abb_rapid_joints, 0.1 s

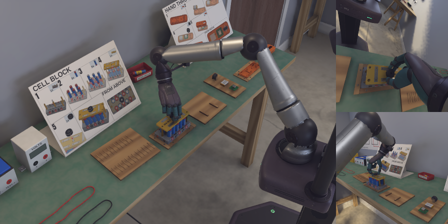R joints 22 50 45 66 -2 96 -122, 537 74 97, 0 0 -100, -75 66 0, 25, tips 15 27 124, 24 67 125, 6 66 125, -10 40 65, -22 39 59. Torso joints 593. Base. Camera 24 1193 1235, 32 -67 -68, -89 -45 2
MoveAbsJ [22.3,49.8,45.0,65.5,-1.9,96.4,-121.9], vmax, fine, tool0;
g_MoveTo 24.7;
Set_thumb [15.1,26.8,124.2];
Set_index [23.5,67.0,124.8];
Set_middle [6.2,66.0,124.9];
Set_ring [-9.7,40.0,65.2];
Set_little [-21.6,38.8,59.2];
Set_torso [592.6];
Set_base [0.0,0.0,0.0];

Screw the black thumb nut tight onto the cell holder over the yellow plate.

MoveAbsJ [22.1,49.9,44.9,65.3,-1.9,96.7,-121.7], vmax, fine, tool0;
g_MoveTo 8.6;
Set_thumb [16.0,42.1,120.1];
Set_index [22.8,60.9,123.6];
Set_middle [6.3,60.5,122.9];
Set_ring [-9.7,40.0,61.7];
Set_little [-20.5,40.0,55.9];
